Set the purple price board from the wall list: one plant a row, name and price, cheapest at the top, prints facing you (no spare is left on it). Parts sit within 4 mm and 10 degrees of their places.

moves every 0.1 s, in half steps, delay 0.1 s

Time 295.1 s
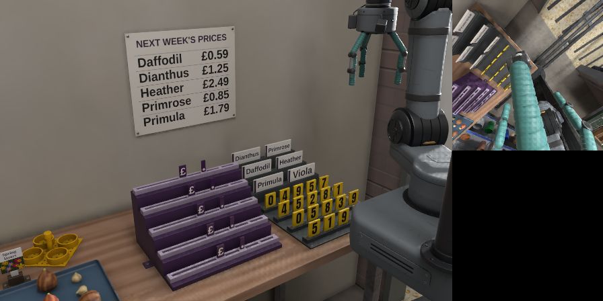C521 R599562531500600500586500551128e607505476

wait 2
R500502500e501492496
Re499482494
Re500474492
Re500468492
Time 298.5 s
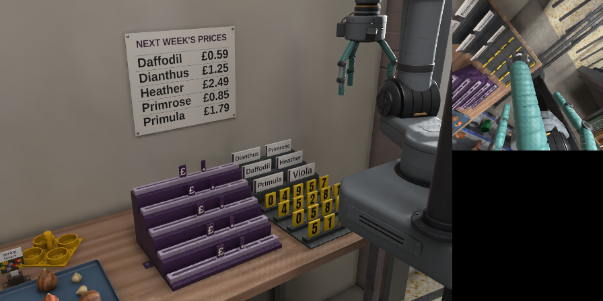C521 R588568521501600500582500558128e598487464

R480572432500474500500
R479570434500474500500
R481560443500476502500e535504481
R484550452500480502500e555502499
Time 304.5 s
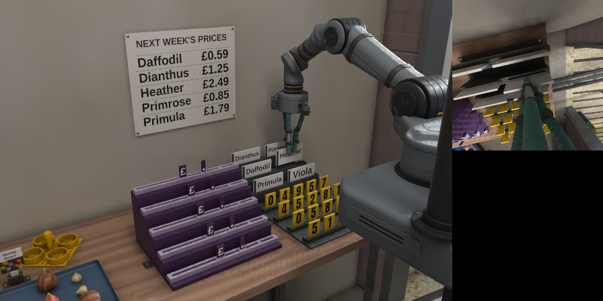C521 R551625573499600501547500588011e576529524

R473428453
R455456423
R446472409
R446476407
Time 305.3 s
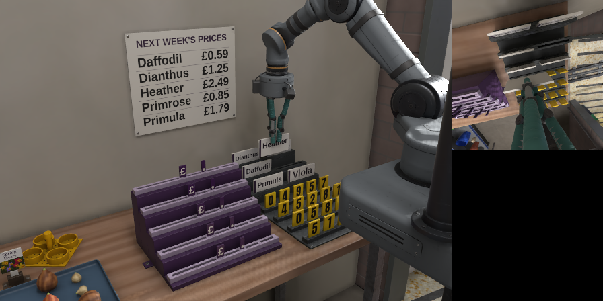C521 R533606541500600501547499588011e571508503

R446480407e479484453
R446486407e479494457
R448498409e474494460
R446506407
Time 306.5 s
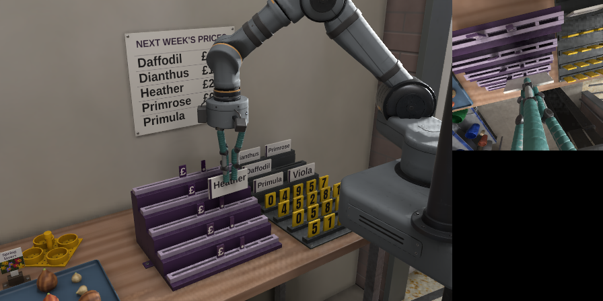C521 R497610479500600501547499588011e548505473

R447532411
R447532411
R449534412
R452536416e455538454
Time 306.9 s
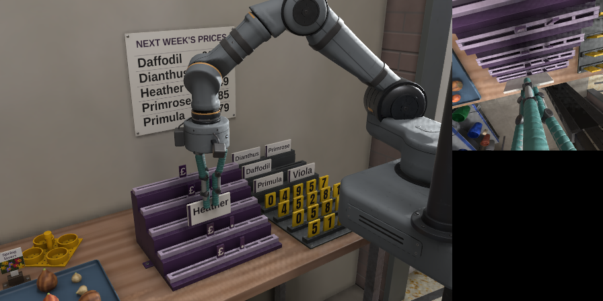C521 R484618456500600501547499588011e533512460

R464538437
R477536462
R489522483
R498508498
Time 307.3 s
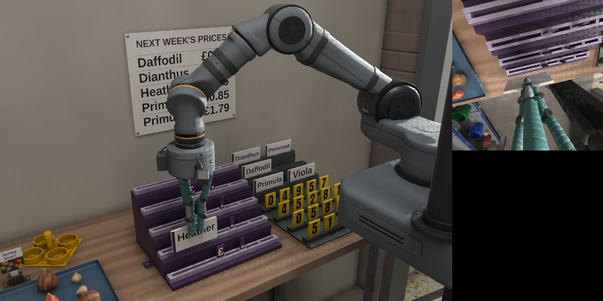C521 R478625447500600501547499588011e527518454

hold
hold
R497514503
R492532507
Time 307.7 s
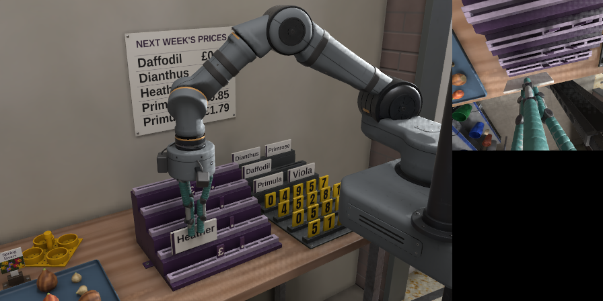C521 R478626447500600500547500588011e526520454

R493552505
R498564502
R500558500
R500542500
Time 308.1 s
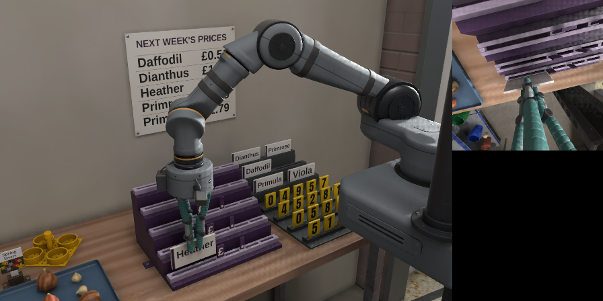C521 R477638447500600500547499588011e523525454

R500526500
R500518500500500500510
R500510500
hold
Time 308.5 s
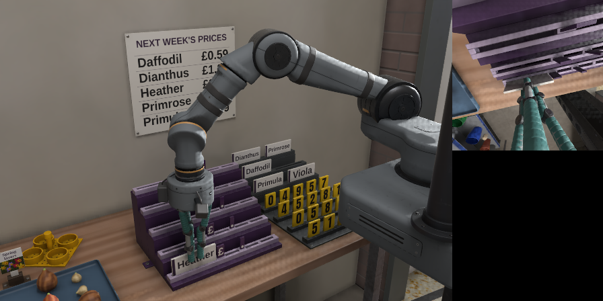C521 R477643447500600500547500588017e520530454

hold
R502494500500500502508
R502474500
R503450503
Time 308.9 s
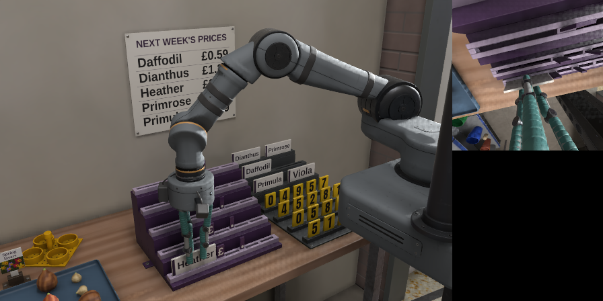C521 R477642447499600500547500588028e521530454

R519434508
R537432518
R565458532
R585488543
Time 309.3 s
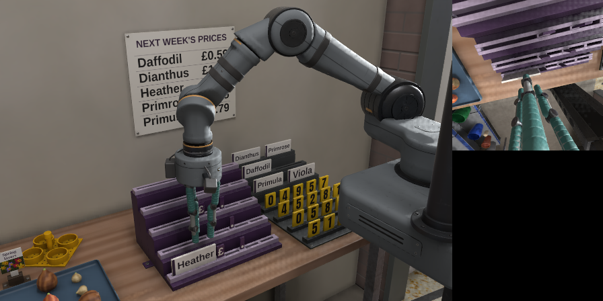C521 R485628452499600500547500588030e532517457

R594502547
R594504547
R594504547e562478527
R594504547e564484526
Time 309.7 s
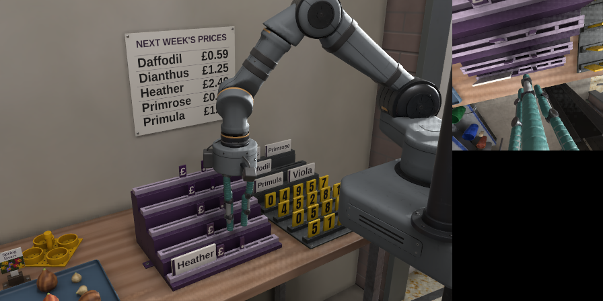C521 R504629461498600500547501588030e543512462

R596504547
R596504547
R594504547
R592504546
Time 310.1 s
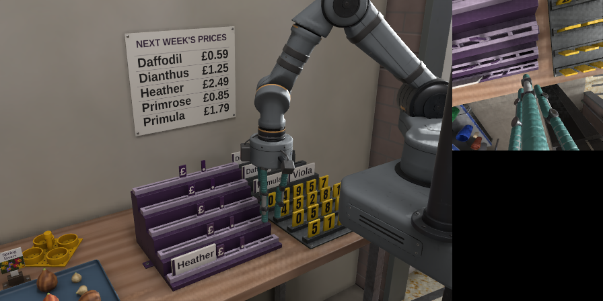C521 R525630471499600500547501588030e557507468

R594504547
R594504547
R594504547
R594502547
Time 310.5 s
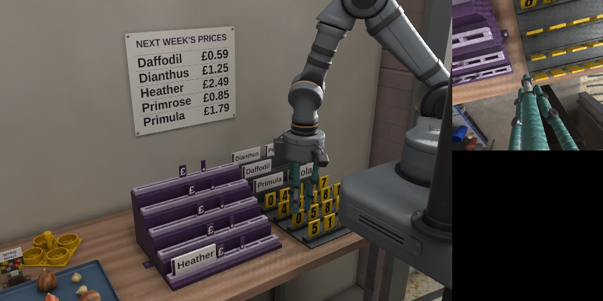C521 R546631481499600500547501588030e570504474

R594504547
R594504547e562498527
R594504547e571500521
R594504547e571506521
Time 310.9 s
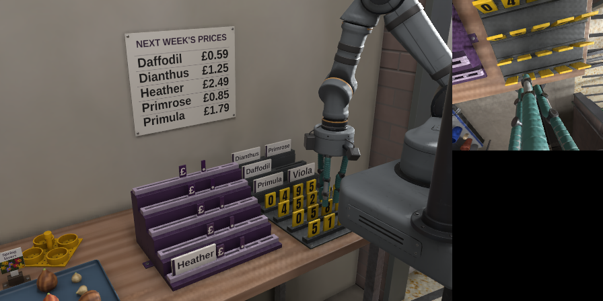C521 R569631493499600499547501588030e588502482

R594504547e572504519
R589508545e565506520
R568520535
R541530521
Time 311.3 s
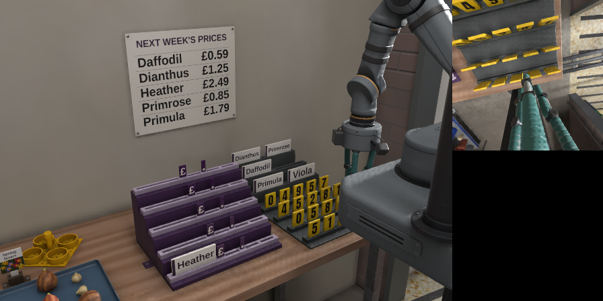C521 R588634502499600499547502588030e601504487

R516522510503500497500
hold
hold
R500500500500500500500
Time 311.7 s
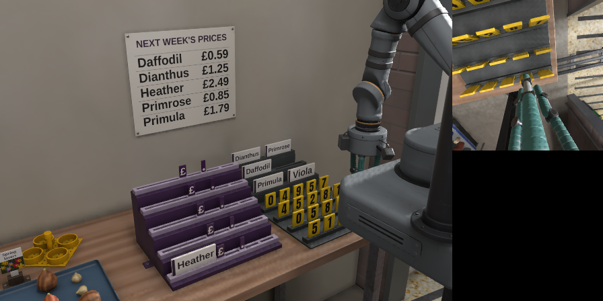C521 R590637503500600500547500588030e601506489

hold
R500500500
R498504498
R498522498
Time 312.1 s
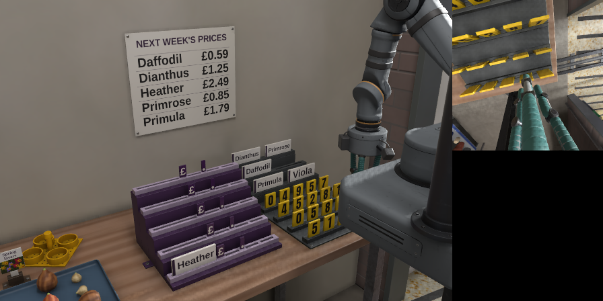C521 R590637503500600500547500588030e601506489

R498540498500500500492
R498538500
R498526500
R500512500
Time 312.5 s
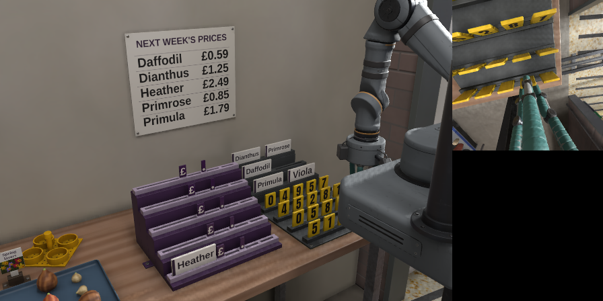C521 R590644503500600500547500588022e598512493

hold
hold
R500500500500500500478
hold
hold
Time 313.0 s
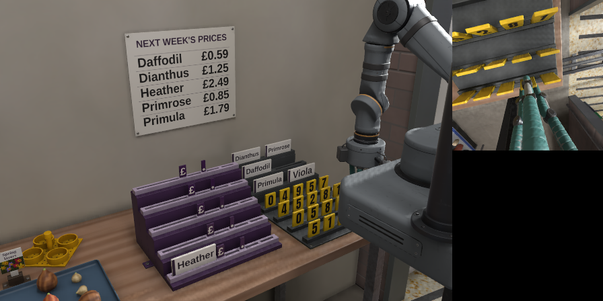C521 R590645503500600500547500588021e597513493

hold
hold
hold
R500496500
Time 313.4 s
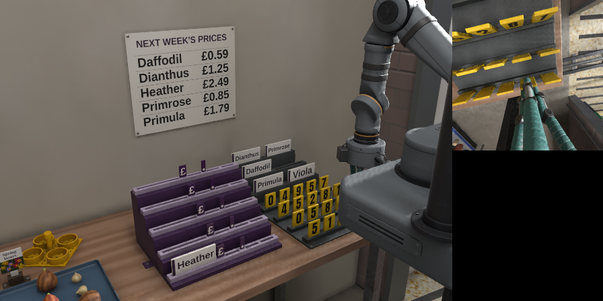C521 R590645503500600500547500588012e597513493

R500474500e518478475
R500446498e528458463
R497420497
R485410493
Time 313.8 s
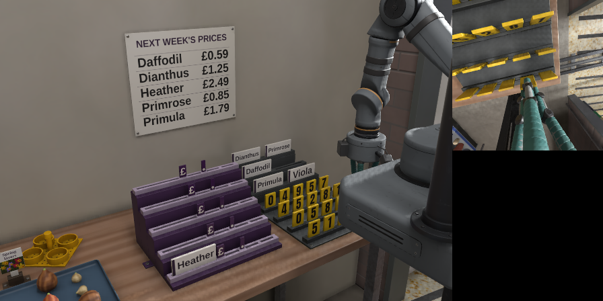C521 R590639503500600500547500588011e600508489

R454432478
R422462463
R405486457
R399496456
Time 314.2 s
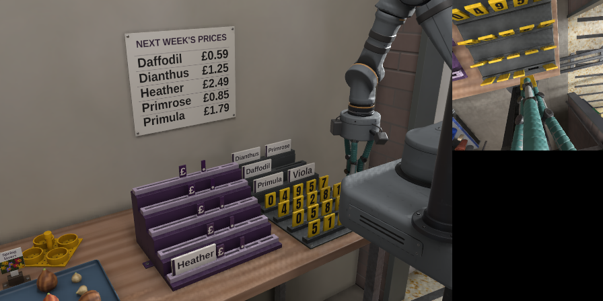C521 R581624498500600501547499588011e601498479

R403500455
R404500453
R404498453e447512479
R401498454
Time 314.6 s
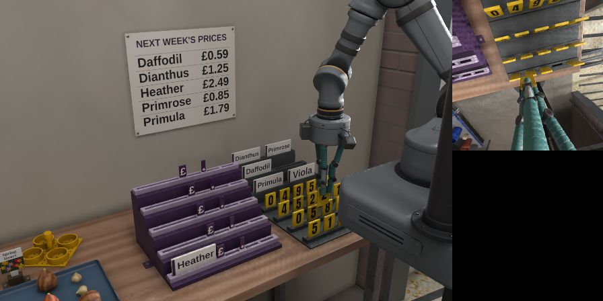C521 R556623487501600501547499588011e583500474

R403500455
R403500455
R403498455
R403498455
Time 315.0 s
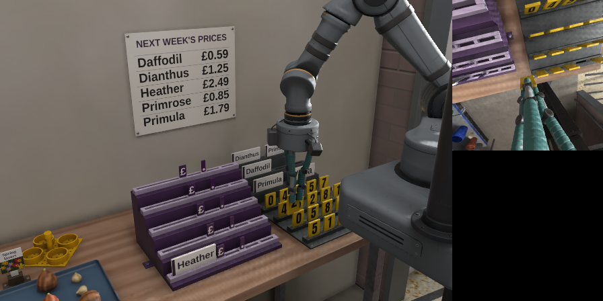C521 R535623477501600501547499588011e569504470

R403500457
R403500457
R403500455
R409502458e441534479
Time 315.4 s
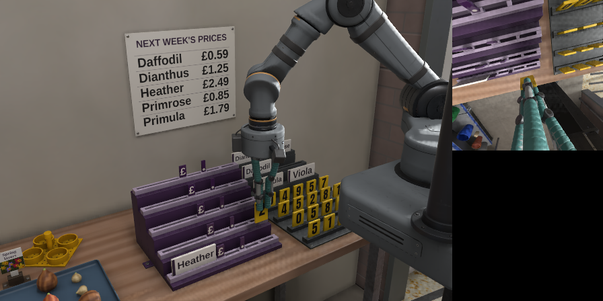C521 R513623467501600500547499588011e553509466

R433516469
R461528481
R481522492
hold
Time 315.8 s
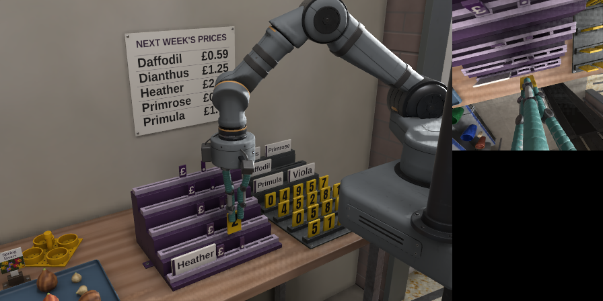C521 R500626461501600501547499588011e546515463

hold
hold
hold
hold
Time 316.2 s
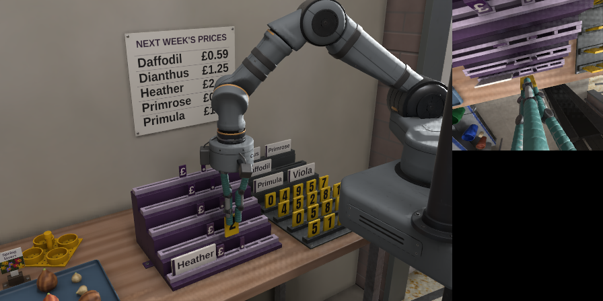C521 R500627461500600501547500588011e545516463

R500540502
R500574500
R500570500
R500544500
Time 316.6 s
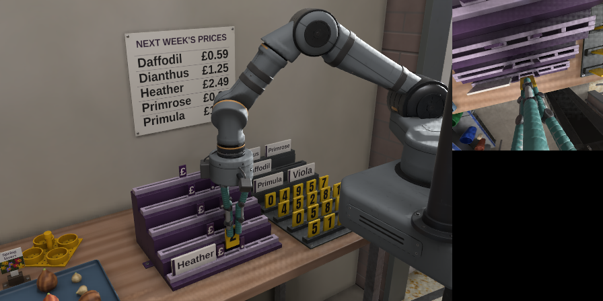C521 R500638461501600501547499588011e542521463

R500528500
R500518500500500502510
R500510500
hold
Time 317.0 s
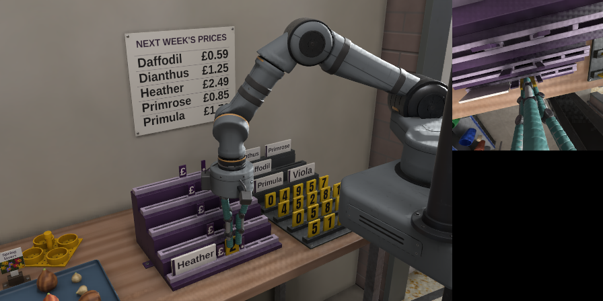C521 R500643461500600500547500588015e539526463

hold
R500496500500500500508
R500474502
R502448502
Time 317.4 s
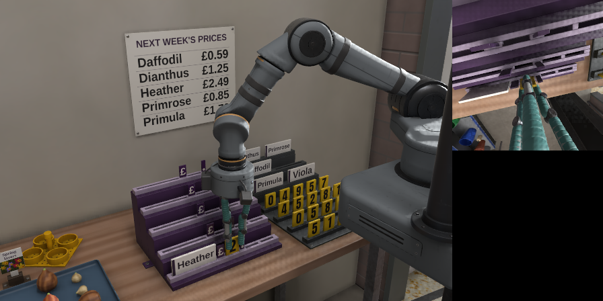C521 R500643461500600500547500588028e540525463

R509426508
R520416521
R537432547
R555462569
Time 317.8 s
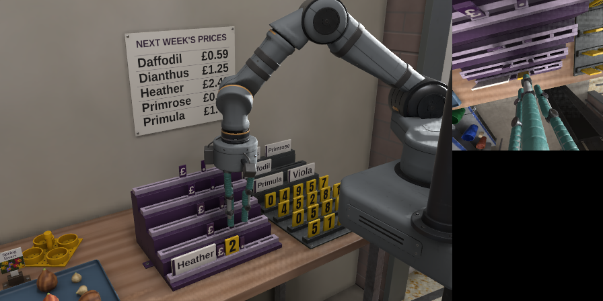C521 R504625466499600501547500588030e549512466

R565484579
R566496582
R566502582
R566502584e547498541
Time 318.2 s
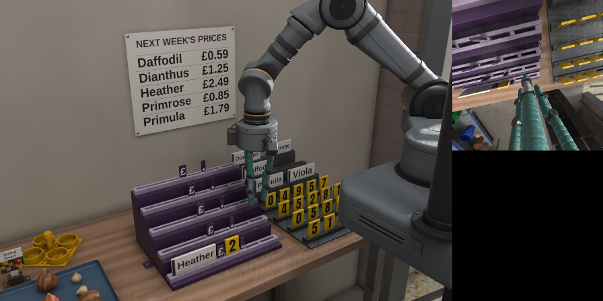C521 R517623482499600500547500588030e558509473

R565508581
R565516579
R560534574
R553550567
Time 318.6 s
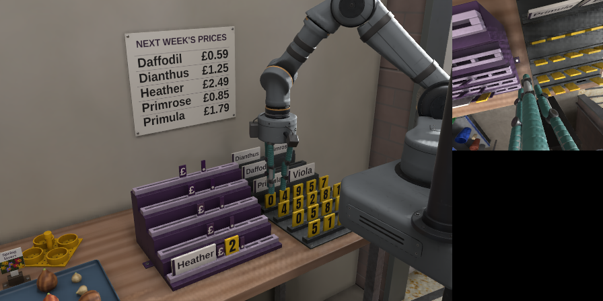C521 R533627502499600500547501588030e569510485

R535554546
R519546525
R508526510
R502508502
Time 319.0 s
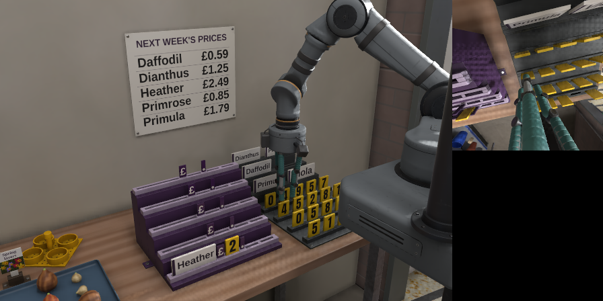C521 R538637509500600500547500588030e568515491

hold
hold
R500520500
R500540500500500500492
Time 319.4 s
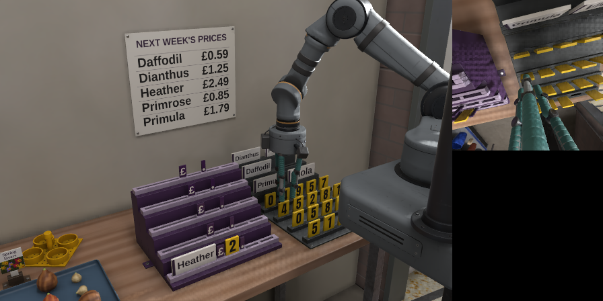C521 R538638509500600500547500588030e568517491

R500538502
R500526502
R500512500
hold
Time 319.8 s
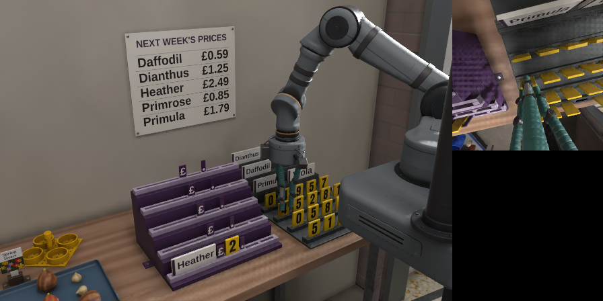C521 R538645509500600500547500588022e565521493

R500500500
R500500500500500500478
hold
hold
hold
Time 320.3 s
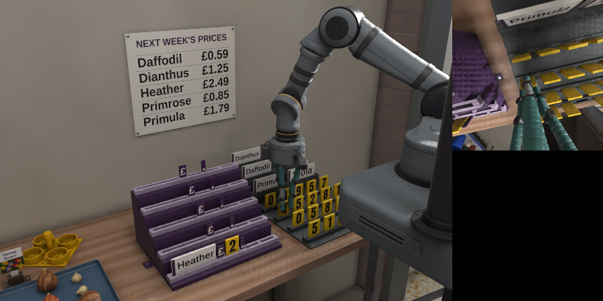C521 R538645509500600500547500588018e565521493

hold
hold
R500496500
R500474500
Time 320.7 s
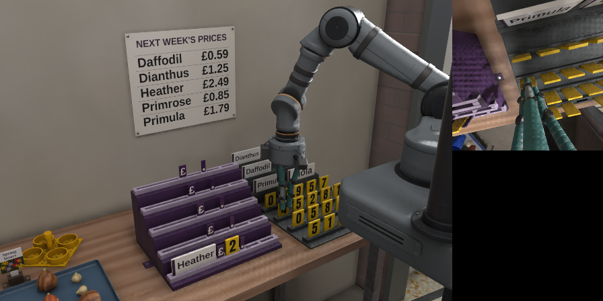C521 R538645509500600500547500588011e565521492

R497450495
R485434474
R470430451e508458455
R456442429e492468449
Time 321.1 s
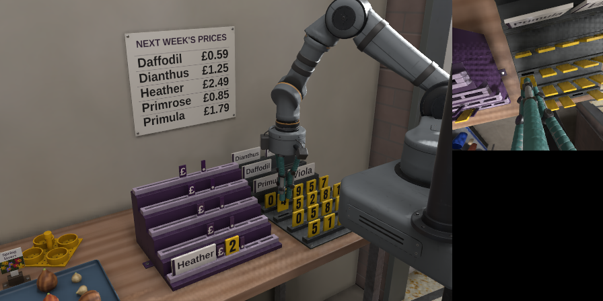C521 R537635507499600500547500588011e568514489

R448460419e477480452
R443478412e472488451
R441488410e463498453
R442492408e459502454
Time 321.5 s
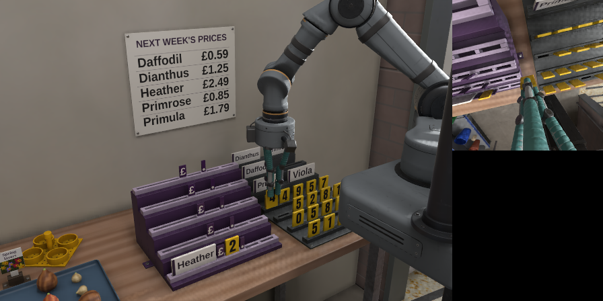C521 R526625490500600501547500588011e565509478

R445498413e460512457
R457512434
R472522457
R486516481
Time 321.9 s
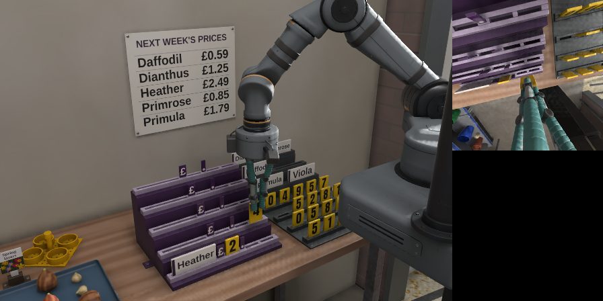C521 R514626470500600501547499588011e555511467

hold
hold
hold
R500538500
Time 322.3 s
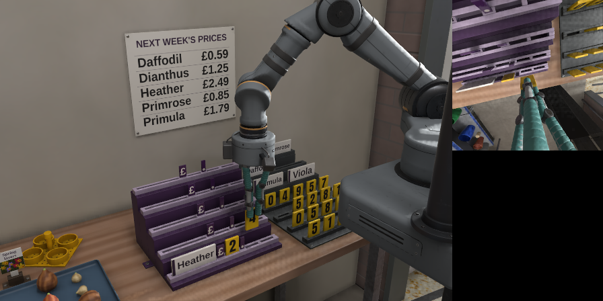C521 R513627469500600500547500588011e554512467

R500574500
R500570502
R500544502
R502526500
